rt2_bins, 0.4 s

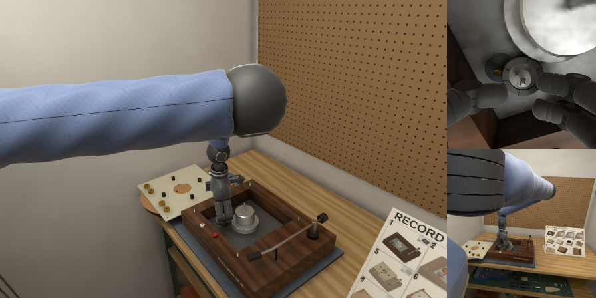R 750 -294 79, 0 1 -100, -65 -76 -1, 25, tips 0 -25 159, 15 23 160, -15 22 160. Base. Camera 121 -862 796, 67 58 -47, 63 -77 -5

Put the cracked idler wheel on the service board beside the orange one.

0 129 127 119 128 128 128 236 128 131 128 128 123 128 128 123 128 128 128 128
